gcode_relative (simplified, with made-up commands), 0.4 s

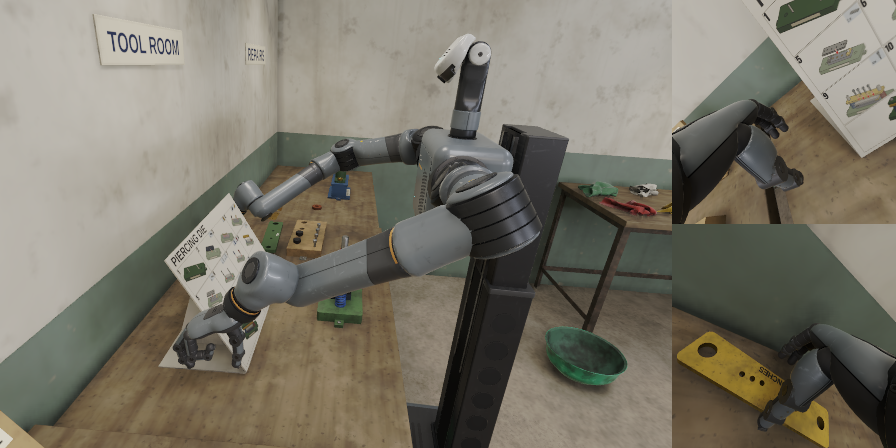R 754 -201 40, 5 -1 -100, 97 -23 5, 80, tips 17 -15 121, 27 83 128, 6 82 126, -13 40 67. L 520 420 113, 0 0 -100, -100 -4 0, 65, tips 17 -6 123, 27 -87 125, 6 -87 125, -13 -40 66. Base. Camera 272 976 633, 6 -92 -38, -99 -9 6

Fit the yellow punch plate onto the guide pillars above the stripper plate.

T1 G91 G1 X0.0 Y0.0 Z0.0 A0.0 B0.0 C0.0 S71.5
T1 M100 (index) 0.0 -6.0 -0.8
T1 M100 (middle) 0.0 -7.5 0.1
